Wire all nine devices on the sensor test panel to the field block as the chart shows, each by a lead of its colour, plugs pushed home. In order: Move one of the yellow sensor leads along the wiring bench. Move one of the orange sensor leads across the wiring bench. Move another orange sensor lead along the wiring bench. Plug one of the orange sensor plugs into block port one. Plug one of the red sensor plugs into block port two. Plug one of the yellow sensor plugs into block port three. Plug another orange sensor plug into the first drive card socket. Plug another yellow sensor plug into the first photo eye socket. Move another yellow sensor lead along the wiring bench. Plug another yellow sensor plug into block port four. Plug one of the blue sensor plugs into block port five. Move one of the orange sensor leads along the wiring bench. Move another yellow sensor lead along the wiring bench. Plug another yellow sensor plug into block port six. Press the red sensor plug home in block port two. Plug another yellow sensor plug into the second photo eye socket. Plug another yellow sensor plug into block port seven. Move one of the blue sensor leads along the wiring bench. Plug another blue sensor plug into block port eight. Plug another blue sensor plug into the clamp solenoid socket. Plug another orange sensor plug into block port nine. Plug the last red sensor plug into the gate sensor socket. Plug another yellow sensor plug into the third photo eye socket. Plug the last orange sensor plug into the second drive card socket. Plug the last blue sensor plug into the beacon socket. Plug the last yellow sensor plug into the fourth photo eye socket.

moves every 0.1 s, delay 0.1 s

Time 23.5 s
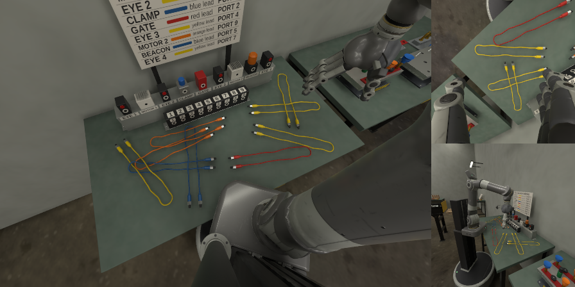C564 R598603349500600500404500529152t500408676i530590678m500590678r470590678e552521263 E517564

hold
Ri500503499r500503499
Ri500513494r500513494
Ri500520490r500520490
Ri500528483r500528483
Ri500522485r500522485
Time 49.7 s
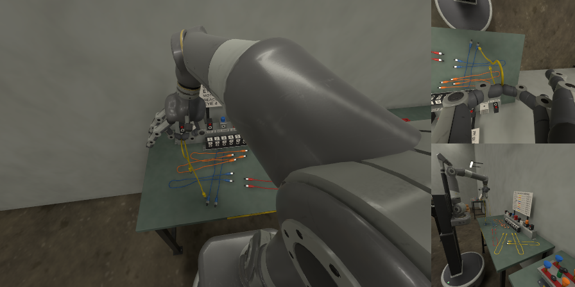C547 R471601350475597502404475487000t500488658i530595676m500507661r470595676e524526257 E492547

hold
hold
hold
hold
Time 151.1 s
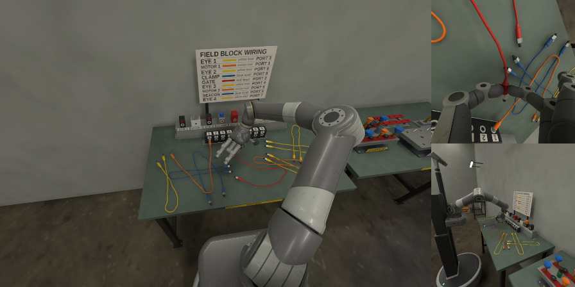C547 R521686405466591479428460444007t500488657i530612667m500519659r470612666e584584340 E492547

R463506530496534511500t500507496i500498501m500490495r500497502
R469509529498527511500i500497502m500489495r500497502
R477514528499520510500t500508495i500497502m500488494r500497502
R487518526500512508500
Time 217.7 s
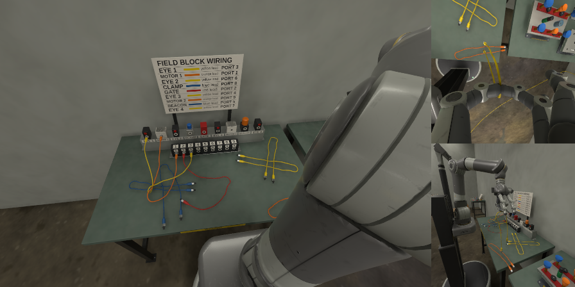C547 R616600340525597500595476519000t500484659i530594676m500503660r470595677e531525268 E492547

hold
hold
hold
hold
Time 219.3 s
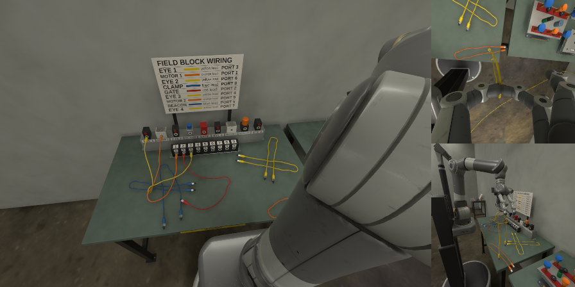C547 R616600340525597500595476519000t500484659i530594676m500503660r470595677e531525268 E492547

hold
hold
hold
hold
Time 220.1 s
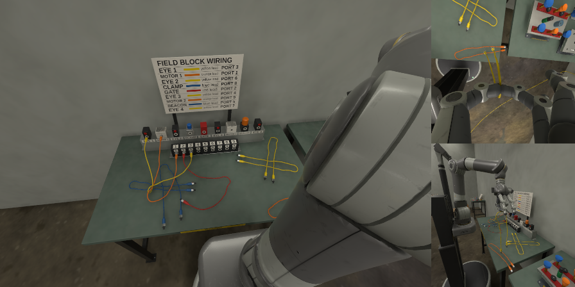C547 R616600340525597500595476519000t500484659i530594676m500503660r470595677e531525268 E492547

hold
hold
hold
hold
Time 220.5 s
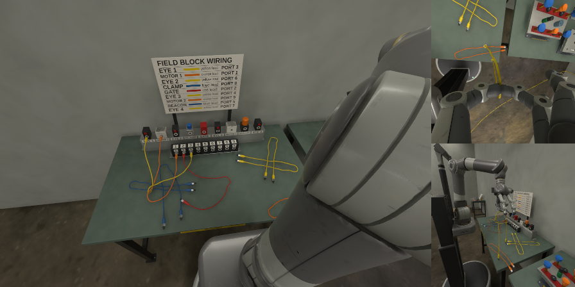C547 R616600340525597500595476519000t500484659i530594676m500503660r470595677e531525268 E492547

hold
hold
hold
hold
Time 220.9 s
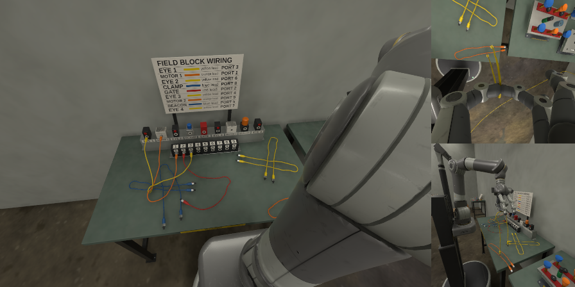C547 R616600340525597500595476519000t500484659i530594676m500503660r470595677e531525268 E492547

hold
hold
hold
hold
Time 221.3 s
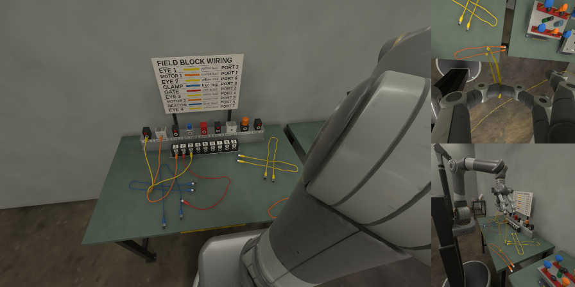C547 R616600340525597500595476519000t500484659i530594676m500503660r470595677e531525268 E492547

hold
hold
hold
hold
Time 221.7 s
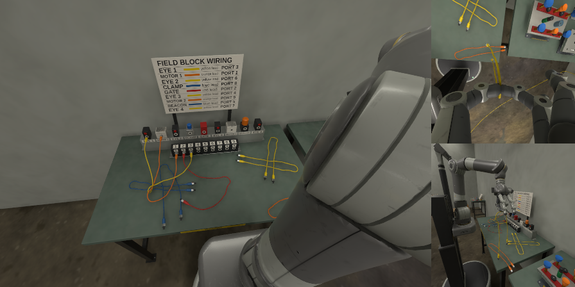C547 R616600340525597500595476519000t500484659i530594676m500503660r470595677e531525268 E492547

hold
hold
hold
hold
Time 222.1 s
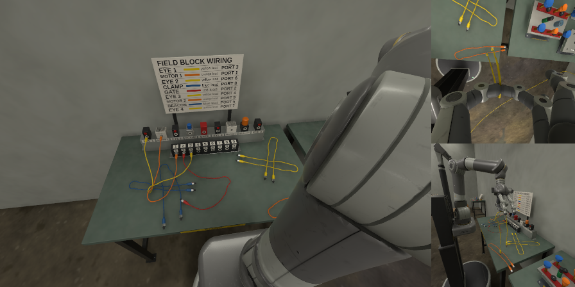C547 R616600340525597500595476519000t500484659i530594676m500503660r470595677e531525268 E492547

hold
hold
hold
hold
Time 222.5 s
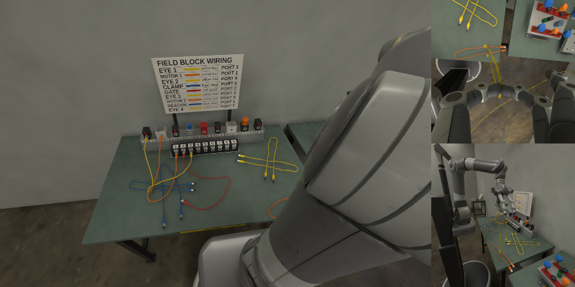C547 R616600340525597500595476519000t500484659i530594676m500503660r470595677e531525268 E492547

hold
hold
hold
hold
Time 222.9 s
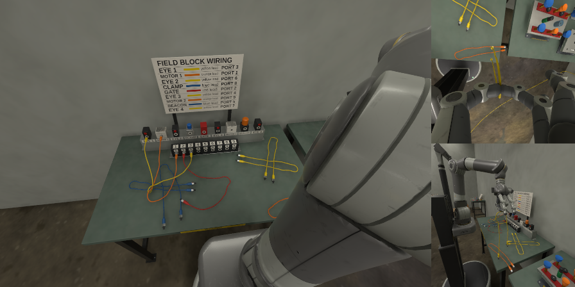C547 R616600340525597500595476519000t500484659i530594676m500503660r470595677e531525268 E492547

hold
hold
hold
hold
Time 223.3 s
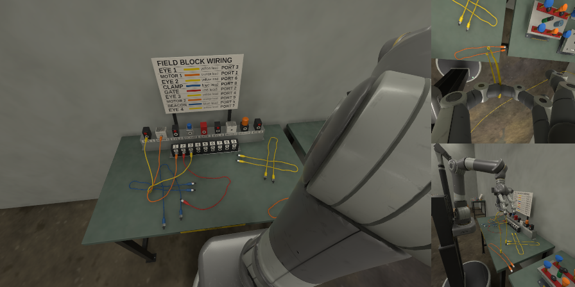C547 R616600340525597500595476519000t500484659i530594676m500503660r470595677e531525268 E492547

hold
hold
hold
hold
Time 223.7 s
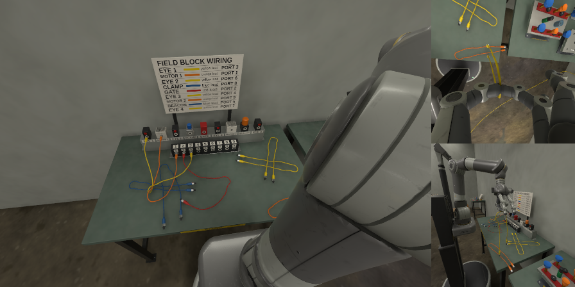C547 R616600340525597500595476519000t500484659i530594676m500503660r470595677e531525268 E492547

hold
hold
hold
hold
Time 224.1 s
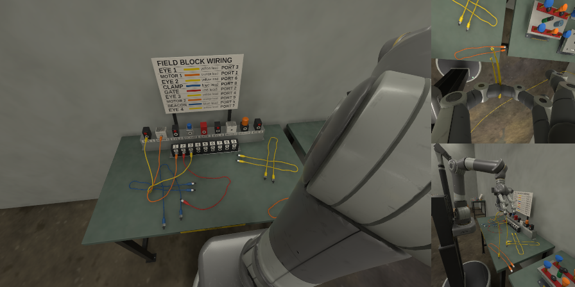C547 R616600340525597500595476519000t500484659i530594676m500503660r470595677e531525268 E492547

R499498501500498500500
R498496502500496500500
R496495503500494500500
R493495505500492500500e494500501
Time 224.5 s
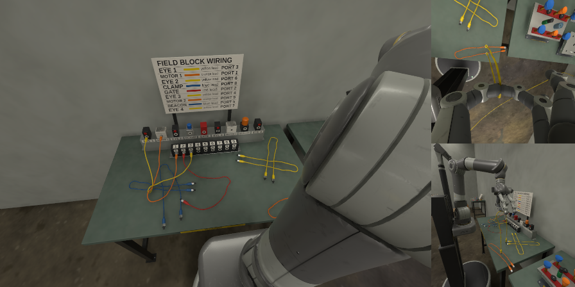C547 R615599341525597501594476523000t500484659i530594676m500503660r470595677e531525268 E492547

R490495507500489500500
R488495509500486500500
R484495511500483501500
R482496512500480501500
